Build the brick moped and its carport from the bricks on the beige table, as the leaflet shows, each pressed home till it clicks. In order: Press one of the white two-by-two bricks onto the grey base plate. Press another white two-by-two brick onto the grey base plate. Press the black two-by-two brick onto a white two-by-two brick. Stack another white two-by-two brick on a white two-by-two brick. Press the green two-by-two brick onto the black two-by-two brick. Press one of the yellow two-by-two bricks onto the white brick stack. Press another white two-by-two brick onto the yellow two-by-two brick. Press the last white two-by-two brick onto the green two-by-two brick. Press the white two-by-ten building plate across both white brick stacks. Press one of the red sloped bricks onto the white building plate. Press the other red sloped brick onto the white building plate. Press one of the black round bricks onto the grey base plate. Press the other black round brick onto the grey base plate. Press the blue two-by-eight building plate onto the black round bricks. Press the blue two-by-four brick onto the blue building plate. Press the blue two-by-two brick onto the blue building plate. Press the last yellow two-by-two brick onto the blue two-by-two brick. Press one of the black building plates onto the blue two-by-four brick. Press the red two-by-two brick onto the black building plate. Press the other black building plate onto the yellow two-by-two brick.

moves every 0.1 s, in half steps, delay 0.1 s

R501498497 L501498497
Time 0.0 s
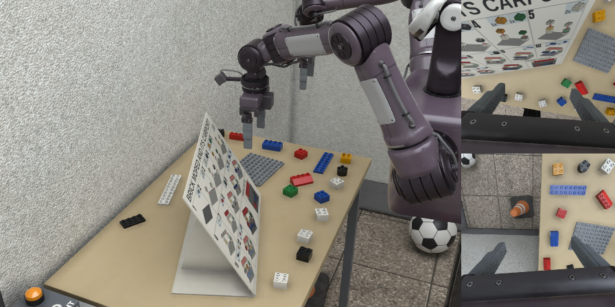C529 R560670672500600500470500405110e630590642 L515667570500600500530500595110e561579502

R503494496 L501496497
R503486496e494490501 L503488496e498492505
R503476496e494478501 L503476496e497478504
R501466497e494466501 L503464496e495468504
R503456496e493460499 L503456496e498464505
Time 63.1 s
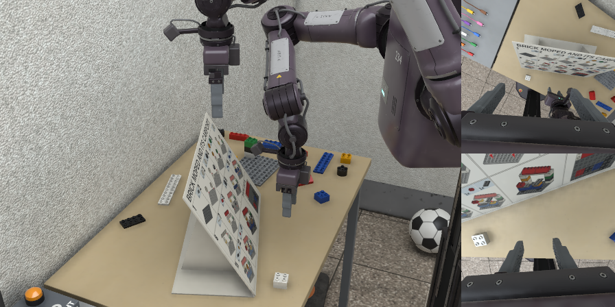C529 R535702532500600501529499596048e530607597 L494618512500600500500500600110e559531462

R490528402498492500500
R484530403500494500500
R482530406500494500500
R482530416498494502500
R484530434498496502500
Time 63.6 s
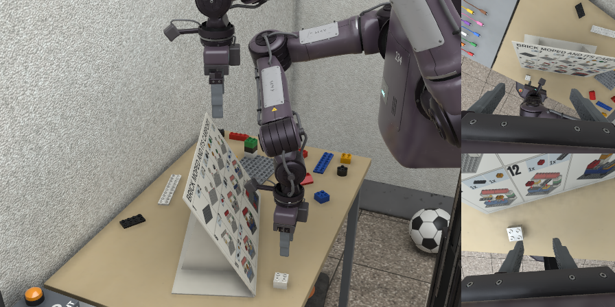C529 R531711506501600500523500597048e525615571 L494618512500600500500500600110e559531462

R488528459
R495524482500498500500
R499514496
hold
hold
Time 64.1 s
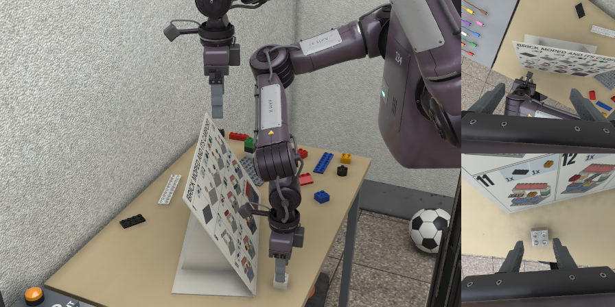C529 R528717498500600500521500598048e526618565 L494618512500600500500500600110e559531462

hold
R502498500
hold
hold
R502498502
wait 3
R501516504
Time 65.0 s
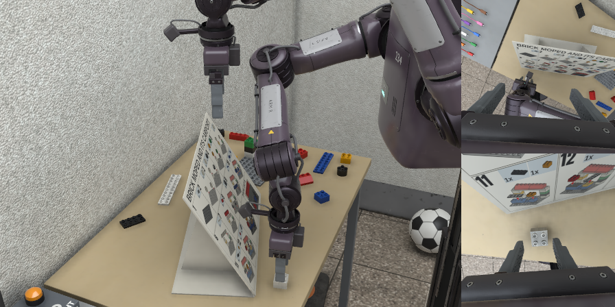C529 R528717498500600500521500598048e526618565 L494618512500600500500500600110e559531462

R499530504
R501532504
R502526502
R502514500
hold
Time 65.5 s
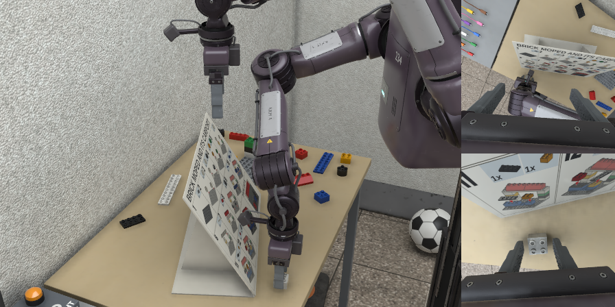C529 R528724499500600500521500598048e527621564 L494618512500600500500500600110e559531462

R502498500
R502500500500500500460
R502500500500500500460
R502498500500500500460
hold
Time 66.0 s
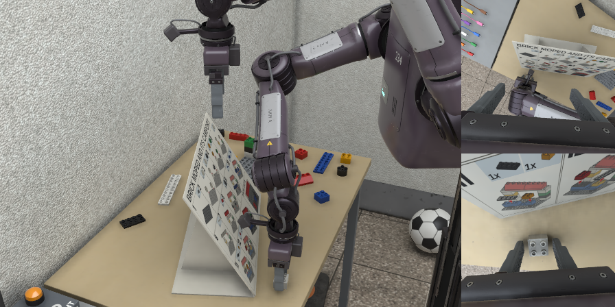C529 R528724499500600500521500598033e527621564 L494618512500600500500500600110e559531462

R502498500500500502467
hold
R502496502500500500500
R503482508
R507468519500502500500
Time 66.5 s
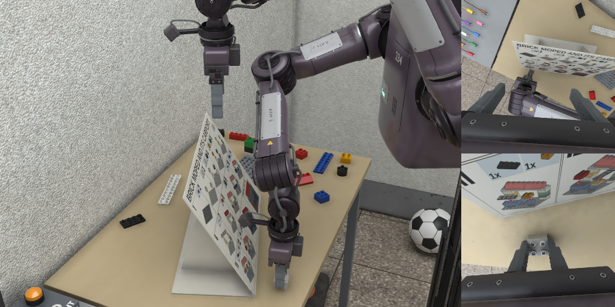C529 R528723499500600500521500598030e527620565 L494618512500600500500500600110e559531462

R517462546500504500500
R525460573500504500500e496472573
R525462589500506500500e503468589
R522468596500508498500e512470597
R518472598500506498500
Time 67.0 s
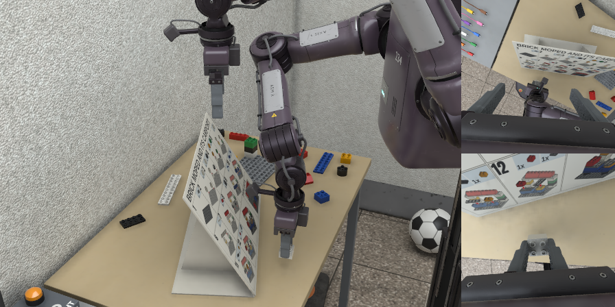C529 R533713519500600500527500596030e527613586 L494618512500600500500500600110e559531462

R516474601500506500500
R512474601502508500500
R506476600502508500500
R500478601502506500500
R494478602500506500500
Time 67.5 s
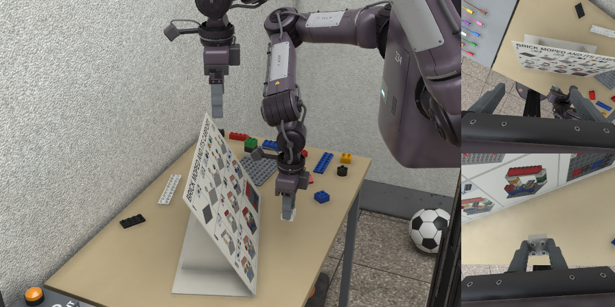C529 R535706547500600500533500595030e541605614 L494618513500600500500500600110e559531462

R488480601500508500500e574464578
R484482599500508500500e579470570
R478482598502508500500e577480558
R471484597502508500500e571484546
R465486594502506500500e559486534
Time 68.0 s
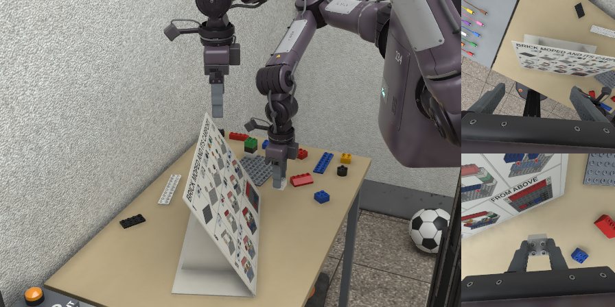C529 R530701575500600500539500592030e563598632 L494618513500600500500500600110e559531462

R461486593500506500500e552490525
R455488591500508502500e536490515
R450490590502508502500
R446492587502508500500
R443494583500508500500
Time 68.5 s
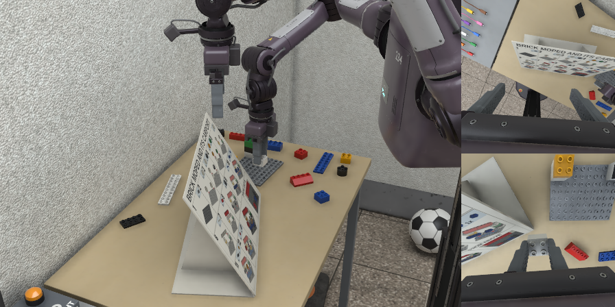C529 R517699601500600500546500589030e572596636 L494618513500600500500500600110e559531462

R439500580500506500500
R436506576502506502500
R441512565502506502500
R451520552
R472526530500502500500
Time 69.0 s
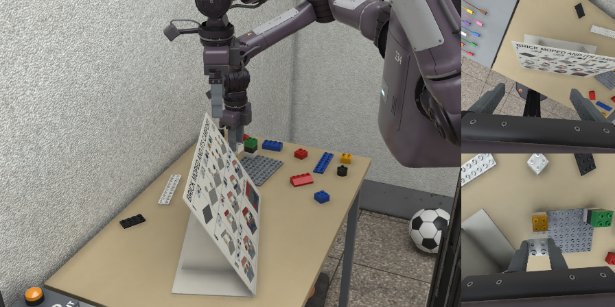C529 R500702621500600500550500586030e565597633 L494618513500600500500500600110e559531462

R490524512
R500512502
R502502498
hold
hold
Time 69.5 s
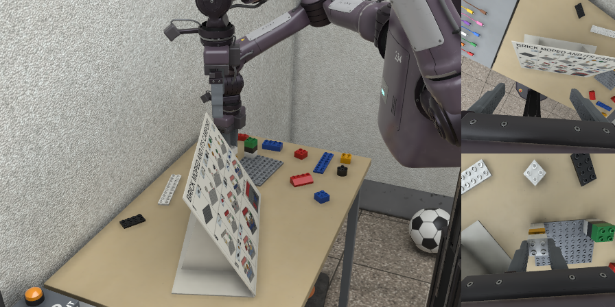C529 R498705623500600500551500586030e562598632 L494618513500600500500500600110e559531461

hold
hold
hold
R503496495
hold
hold
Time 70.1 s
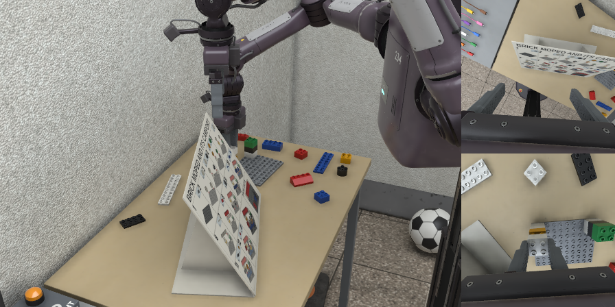C529 R498705622500600500551500586030e562598632 L494618513500600500500500600110e559531461

hold
R502502498
R502508498
R502508500
R502504500
R502500498
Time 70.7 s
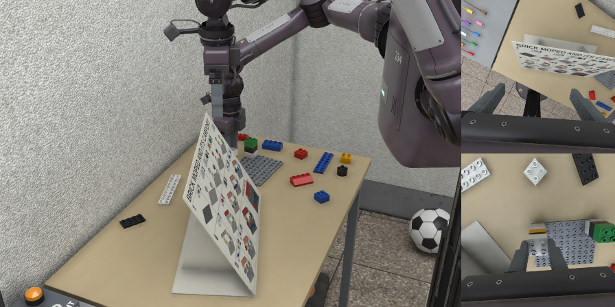C529 R498707622500600500551500586030e562599632 L494618513500600500500500600110e559531461

R502500498
R502500498
R502502498
R502504498
R502508498
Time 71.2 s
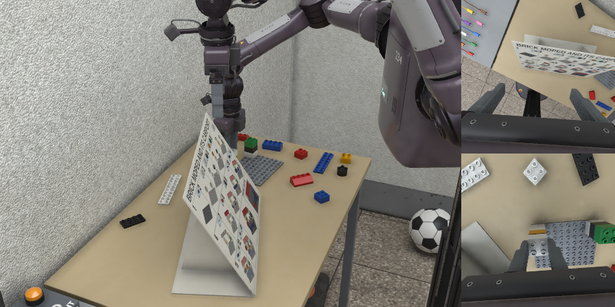C529 R498707622500600500551500586030e561599631 L494618513500600500500500600110e559531462

R502514498
R504518497
hold
R504514497
hold
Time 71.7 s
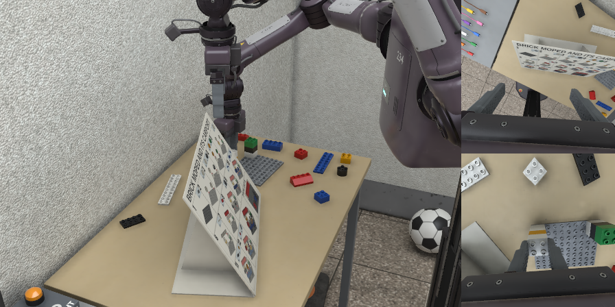C529 R498708622500600500551500586030e561600631 L494618513500600500500500600110e559531462

hold
R504506497
R504500497500500500518
R504498497
hold
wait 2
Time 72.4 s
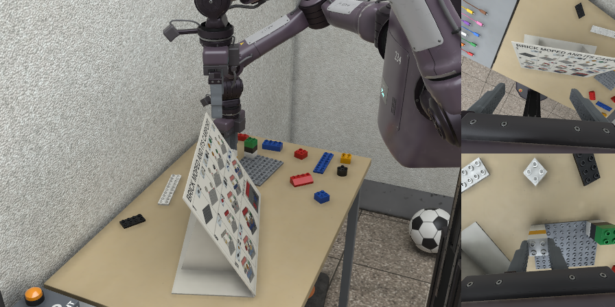C529 R498708622500600500551500586043e561600631 L494618513500600500500500600110e559531461

hold
R502496498
R502480498
R499462496500504500500
R497452490500518500500e500482500
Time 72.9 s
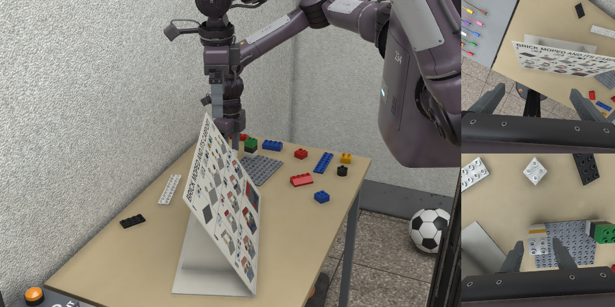C529 R498706622500600500551500586048e563598632 L494618513500600500500500600110e559531461

R493448483500534500500e494484499
R491442477500546500500e494488499
R488440473500554500500e493488495
R486442474502558500500e487488494
R486444474500558500500e484488490
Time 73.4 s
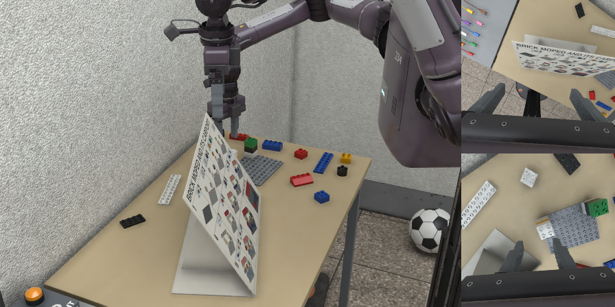C529 R495691617500600500580500560048e563594632 L494618513500600500500500600110e559531462

R486452476500552500500e485486492
R489462477500546500500e482482490
R493476483500532500500e482486488
R496488488500520500500
R501496494500510500500
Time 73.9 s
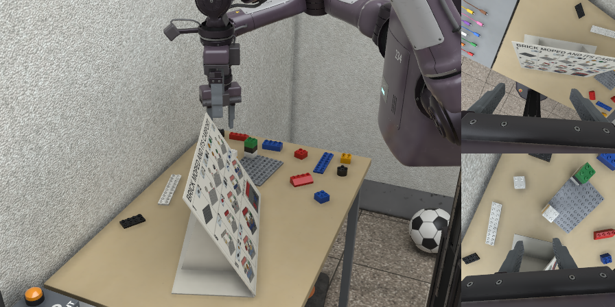C529 R492681612500600500597500523048e560591631 L494618513500600500500500600110e559531462

hold
hold
hold
B501499500
R502498498 B505493500
